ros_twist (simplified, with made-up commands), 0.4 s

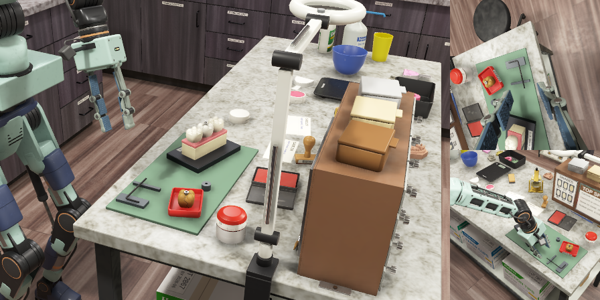R 534 -196 163, 33 -14 -93, -94 -5 -33, 50. Base. Camera 1164 -1109 701, -33 81 -48, 92 40 5

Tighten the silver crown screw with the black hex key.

finished: true
